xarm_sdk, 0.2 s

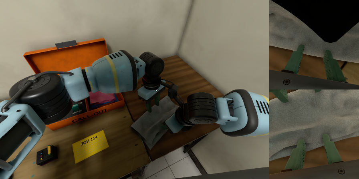R 406 -170 826, 26 18 -95, 55 -83 -1, 35. L 481 -119 854, -17 -12 -98, -60 80 0, 40. Base. Head -6 49. Camera 193 -8 1306, 66 -7 -75, -10 -100 0
right.set_servo_cartesian([406.5, -169.9, 825.7, -179.6, -18.4, 33.6])
right.set_gripper_position(272)
left.set_servo_cartesian([481.3, -119.5, 854.0, 179.7, -12.0, -143.0])
left.set_gripper_position(312)
base.move(0.0, 0.0, 0.0)
head.move(-5.7, 48.7)

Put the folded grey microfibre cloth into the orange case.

right.set_servo_cartesian([407.2, -170.2, 824.6, -179.9, -18.7, 33.4])
left.set_servo_cartesian([481.3, -119.4, 854.0, 179.7, -12.0, -143.0])
base.move(0.0, -0.1, 0.0)
